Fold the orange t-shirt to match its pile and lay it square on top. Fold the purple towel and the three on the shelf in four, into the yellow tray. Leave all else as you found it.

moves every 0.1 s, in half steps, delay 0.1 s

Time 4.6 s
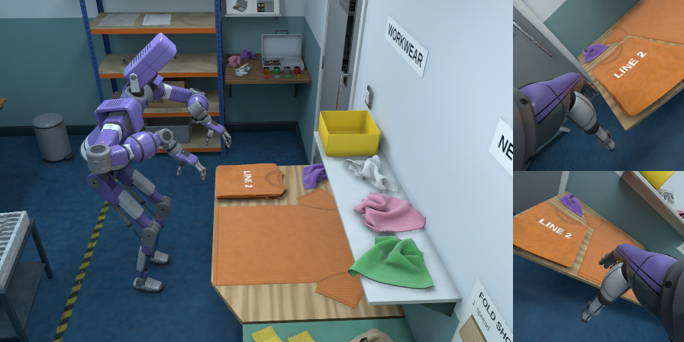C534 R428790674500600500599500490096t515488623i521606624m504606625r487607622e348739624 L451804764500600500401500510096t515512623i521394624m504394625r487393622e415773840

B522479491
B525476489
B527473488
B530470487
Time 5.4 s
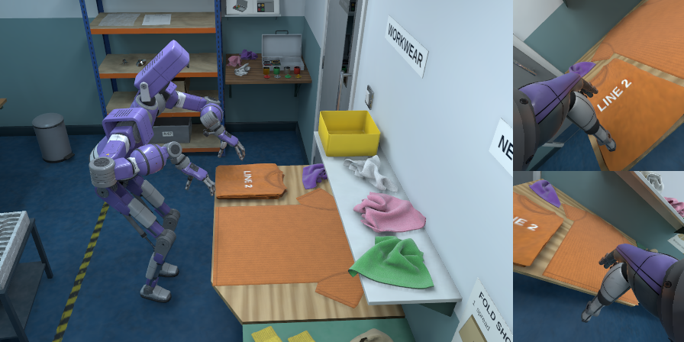C534 R442790644500600500599500483096t515488623i521606624m504606625r487607622e359739599 L471804733500600500401500517096t515512623i521394624m504394625r487393622e440773811

B540461483
B541459482
B541459482
B543458481
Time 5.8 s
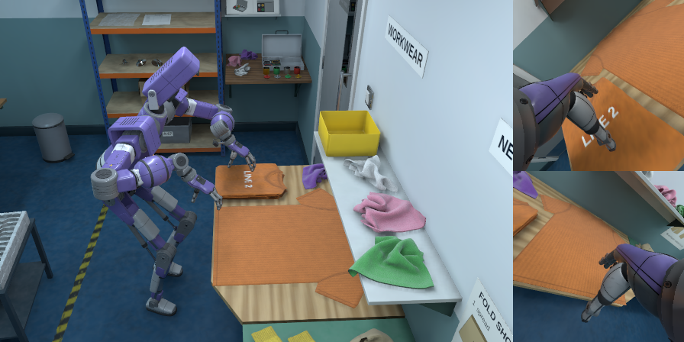C534 R451790620500600500598500478096t515488623i521606624m504606625r487607622e365739581 L485805708500600500402500522096t515512623i521394624m504394625r487393622e458773788

B542459482
B542459482
B540460483
B540460483
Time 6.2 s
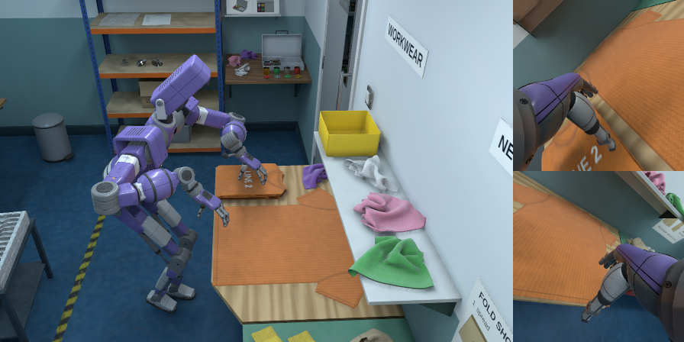C534 R460790595500600500596500473096t515488623i521606624m504606625r487607622e372739560 L498805680500600500404500527096t515512623i521394624m504394625r487393622e475773762

B539461483
B538463483
B535466484
B533468486
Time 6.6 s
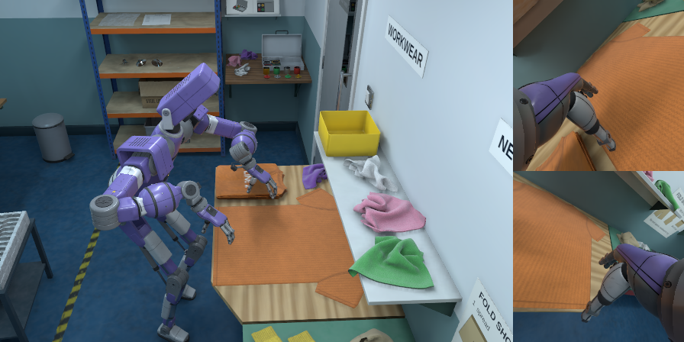C534 R466791571500600500595500469096t515488623i521606624m504606625r487607622e377739541 L508804655500600500405500532096t515512623i521394624m504394625r487393622e490773737

B531469487
B528473488
B525475489
B522479490
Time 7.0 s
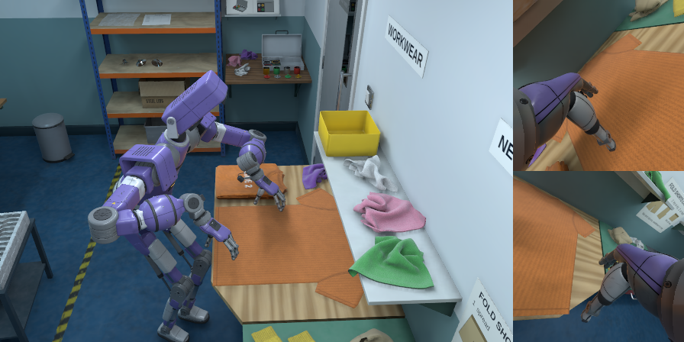C534 R470790554500600500594500465096t515488623i521606624m504606625r487607622e380739525 L515804636500600500406500535096t515512623i521394624m504394625r487393622e501773717

B518482492
B515485493
B511489495
B508492497
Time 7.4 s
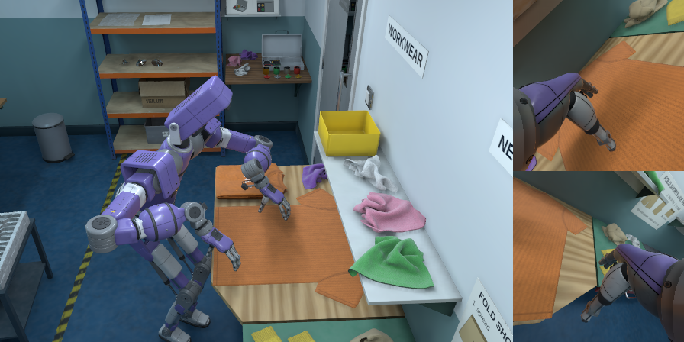C534 R472791540500600500593500463096t515488623i521606624m504606625r487607622e381739516 L520805621500600500407500538096t515512623i521394624m504394625r487393622e507773704

B504496499
hold
hold
hold
